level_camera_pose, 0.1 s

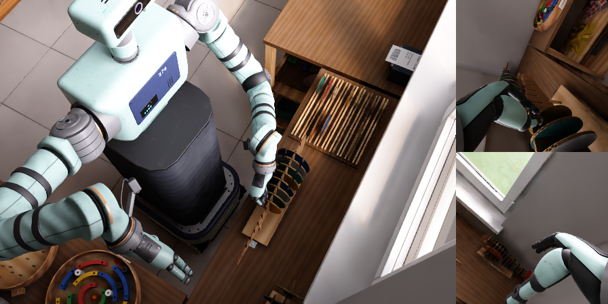R -168 813 141, 0 100 0, 82 0 -58, 81, tips 13 -10 103, 18 89 104, 3 90 105. L 27 1205 381, 28 94 -16, 46 2 89, 0, tips 12 -31 105, 14 -45 106, 6 -37 58. Base. Camera 2091, -6 91 41, 100 7 0
R458703285500600500582500442081t500500500i500500500m500500500 L507801345528594484546502589000t500500500i500500500m500500500 B500500500

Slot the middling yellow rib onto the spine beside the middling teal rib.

L507800345t501502500i500498500
